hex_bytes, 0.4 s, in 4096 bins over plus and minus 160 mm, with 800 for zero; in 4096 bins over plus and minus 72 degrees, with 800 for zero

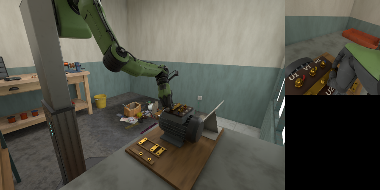R 149 280 602, 34 92 -21, -32 -10 -94, 2, tips 17 34 106, 18 59 108, 7 45 63, -10 43 56. Base. Camera 469, 0 32 95, 100 1 0

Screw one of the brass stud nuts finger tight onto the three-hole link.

7FF8038057F97FF803E847FF7D48117F184F8078008008148007F081A800800800
